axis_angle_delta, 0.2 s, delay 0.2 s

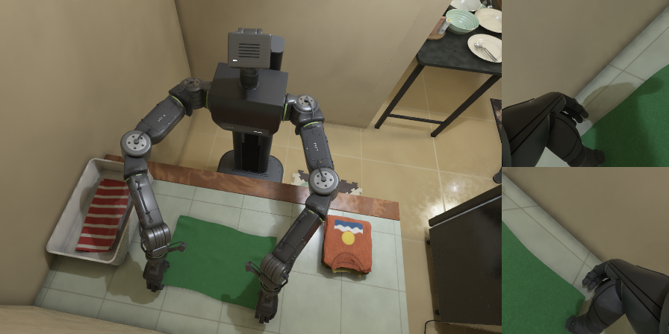R 707 -167 895, -2 0 -100, 100 -3 -2, 52, tips 13 7 104, 18 71 105, 3 72 105, -11 72 102, -22 69 93. L 730 174 896, -2 0 -100, -100 3 2, 52, tips 13 -7 104, 17 -71 105, 3 -72 105, -11 -72 102, -23 -74 92. Base. Camera 760 122 1909, -46 -7 -89, -18 98 2

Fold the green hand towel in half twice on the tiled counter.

right position: -0.1 0.0 -0.4; thumb: 0.0 0.0 0.0; index: 0.0 0.0 0.0; middle: 0.0 0.0 0.0; ring: 0.0 0.0 0.0; little: 0.0 0.1 0.0
left position: -0.1 0.0 -0.4; gripper: 5.2; thumb: 0.0 0.0 0.0; index: 0.0 0.0 0.0; middle: 0.0 0.0 0.0; ring: 0.0 0.0 0.0; little: 0.0 0.0 0.0
base: 0.0 0.0 0.0
